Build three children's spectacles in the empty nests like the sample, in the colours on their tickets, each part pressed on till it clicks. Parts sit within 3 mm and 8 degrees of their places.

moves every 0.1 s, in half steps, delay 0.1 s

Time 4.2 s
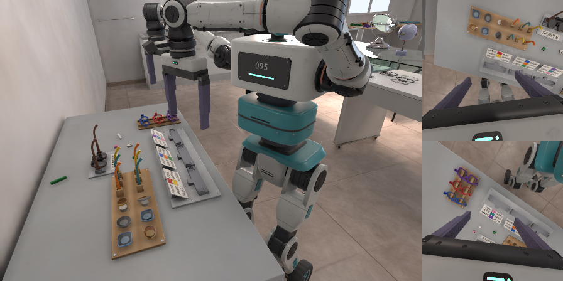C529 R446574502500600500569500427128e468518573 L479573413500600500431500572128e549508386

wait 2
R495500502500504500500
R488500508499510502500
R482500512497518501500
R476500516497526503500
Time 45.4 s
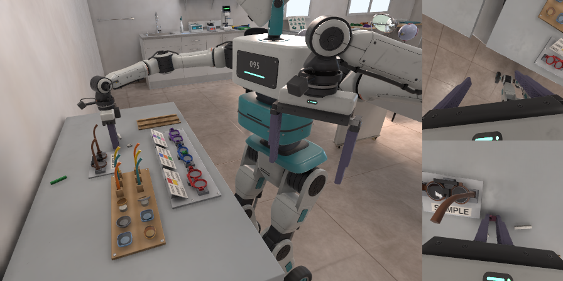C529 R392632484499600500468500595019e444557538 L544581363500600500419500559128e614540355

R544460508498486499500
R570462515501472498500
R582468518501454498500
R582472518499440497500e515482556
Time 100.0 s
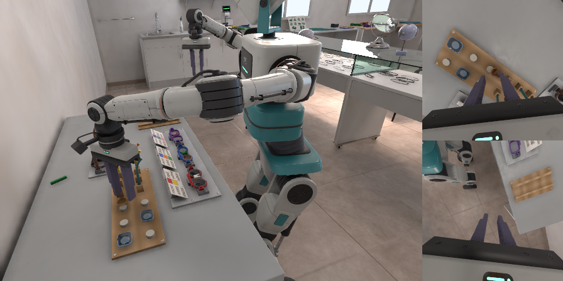C529 R479581572500600500401500517028e528546618 L430623394499600499411500545042e499541369

L500502500500496500500
L495504502502476501500
L489508504503454499500e488496512
L487510505501444498500
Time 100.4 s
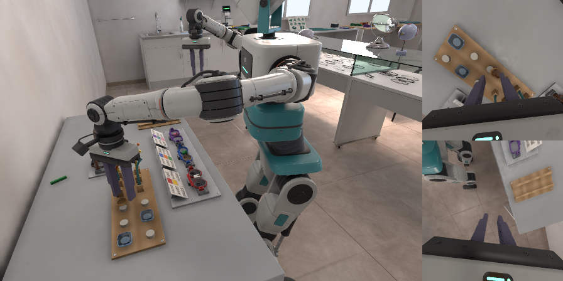C529 R479581572500600500401500517028e528546618 L429623394499600500406499533042e499541369

L487508505500444500500
L491508505500454500500
L493508501500464500500
L495516502500480500500
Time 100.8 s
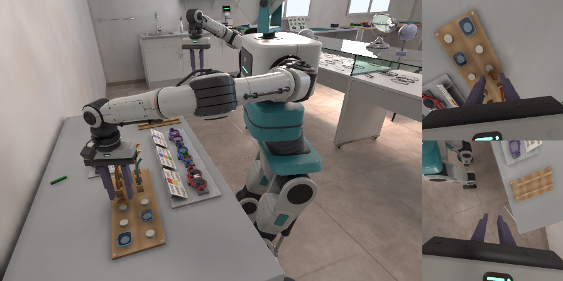C529 R479581572500600500401500517028e528546618 L427625395500600500400500495042e496541372

L497522501
L500520500
L501512498499500502487
L500506500
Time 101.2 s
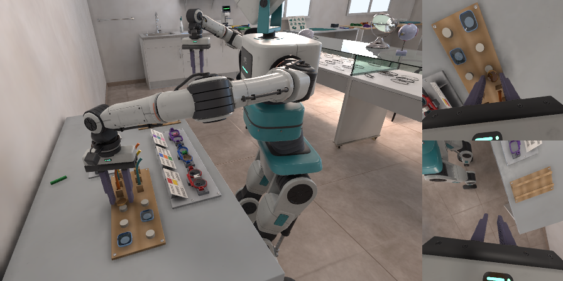C529 R478581572500600500401500517028e528546618 L426630396500600500401500489042e495543372

hold
hold
hold
hold
L502488494
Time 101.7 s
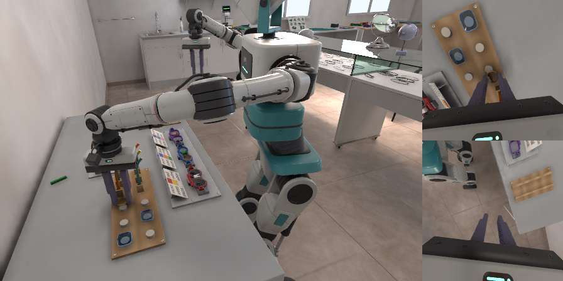C529 R479581572500600500401500517028e528546618 L426630396500600500401500489030e496543372

L506480485
L511482474
L514490467
L509502478
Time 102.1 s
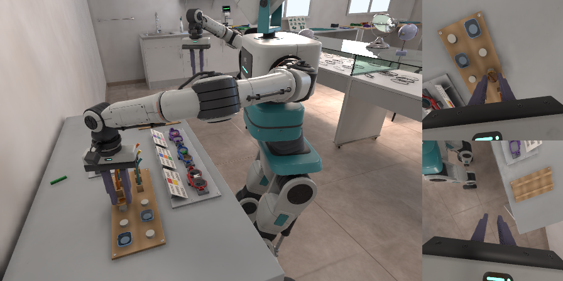C529 R479581572500600500401500517028e528546618 L428626391499600500401499489030e498542370

L503514493
L500516500
L500512500
L500510500
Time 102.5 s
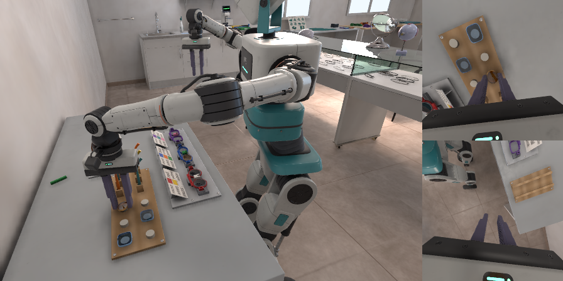C529 R479581572500600500401500517028e528546618 L429628389499600500401499489031e499542368

hold
hold
hold
L504488502
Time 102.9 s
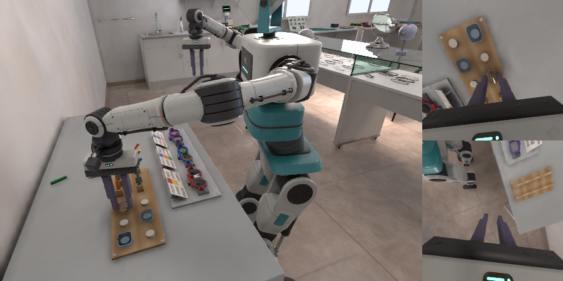C529 R479581572500600500401500517028e528546618 L429629389499600500401499489030e499543368

L510474502
L522470505
L537476511501498498500
L559480530501494498500
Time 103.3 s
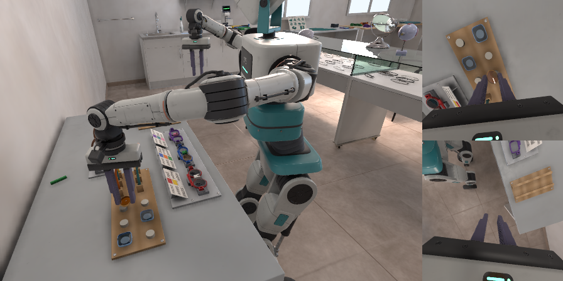C529 R479581572500600500401500517028e528546618 L433624390500600500401500489030e502541367

L576478550500492500500e540478472
L578476566500490500500e532474481
L574480577501488498500
L567488583501488498500
